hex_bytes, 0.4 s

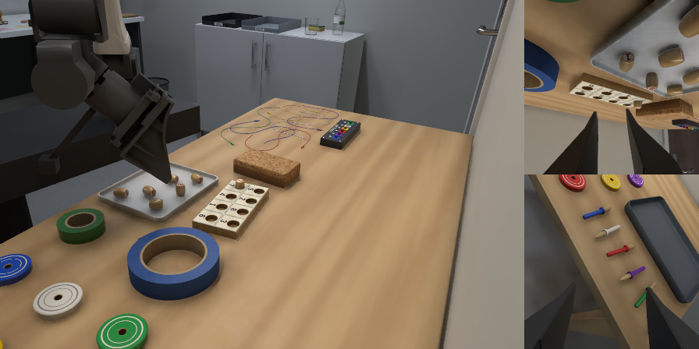R -515 270 168, 78 63 2, 36 -43 -83, 75. L -134 276 533, 74 67 9, -25 15 96, 30. Camera 347, 2 46 89, 100 -4 0

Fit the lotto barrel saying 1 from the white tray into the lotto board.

8008008008008008000008F280D74B91379991397E
